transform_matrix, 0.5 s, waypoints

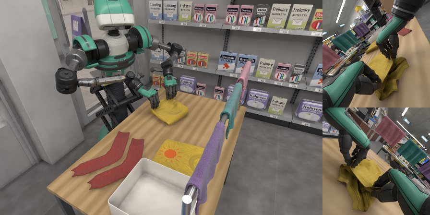R 486 -17 51, 26 11 -96, 89 37 28, 0, tips 15 39 126, 21 55 126, 3 53 126, -13 47 122, -27 49 109. L 476 100 54, 22 -16 -96, -79 55 -27, 0, tips 13 -41 125, 21 -52 126, 3 -53 125, -12 -47 122, -28 -49 109. Base. Camera 1228 -638 666, -62 56 -55, 68 74 -2
right matrix: -0.387 0.885 0.259 0.486 0.922 0.373 0.105 -0.017 -0.003 0.279 -0.960 0.051; gripper: 0.000; thumb: 0.015 0.039 0.126; index: 0.021 0.055 0.126; middle: 0.003 0.053 0.126; ring: -0.013 0.047 0.122; little: -0.027 0.049 0.109
left matrix: -0.577 -0.786 0.221 0.476 -0.817 0.555 -0.157 0.100 0.001 -0.271 -0.962 0.054; gripper: 0.000; thumb: 0.013 -0.041 0.125; index: 0.021 -0.052 0.126; middle: 0.003 -0.053 0.125; ring: -0.012 -0.047 0.122; little: -0.028 -0.049 0.109
base: 0.000 0.000 0.000

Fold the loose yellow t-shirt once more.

right matrix: -0.387 0.885 0.259 0.483 0.922 0.372 0.105 -0.018 -0.003 0.279 -0.960 0.048; thumb: 0.017 0.058 0.119; index: 0.020 0.043 0.122; middle: 0.004 0.049 0.124
left matrix: -0.577 -0.787 0.220 0.473 -0.817 0.555 -0.157 0.101 0.001 -0.270 -0.963 0.050; thumb: 0.016 -0.058 0.119; index: 0.020 -0.042 0.122; middle: 0.004 -0.048 0.123; little: -0.027 -0.049 0.109
